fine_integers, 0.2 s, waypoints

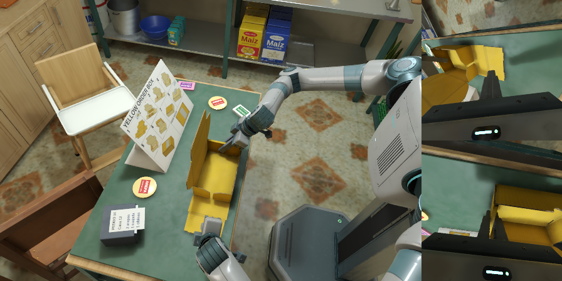R 625 -94 50, 50 1 -87, -1 100 0, 9. L 608 269 89, 23 -55 -80, -1 83 -56, 0. Base. Camera 524 606 1004, 13 -60 -79, -97 -24 2
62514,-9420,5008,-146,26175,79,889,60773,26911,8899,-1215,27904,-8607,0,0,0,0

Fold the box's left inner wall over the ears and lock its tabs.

62556,-9508,5252,-10,26175,574,0,60277,30297,9175,-1036,28211,-8652,0,6,-5,-1
